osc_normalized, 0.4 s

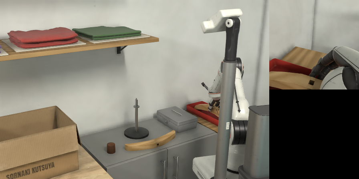R 823 -239 72, 51 9 -86, 32 -94 9, 37, tips 21 35 177, 30 94 179, 5 93 178, -18 92 173, -39 91 155. Base. Camera -1252 820 983, 92 -22 -32, -23 -97 -1

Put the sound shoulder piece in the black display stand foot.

[0.000, 0.000, 0.000, 0.000, 0.000, 0.000, 0.07, -0.001, -0.049, -0.001, 0.000, 0.065, -0.006, 0.000, 0.074, 0.000, 0.000, 0.080, 0.000, 0.001, 0.103, 0.001, 0.000, 0.000, 0.000]
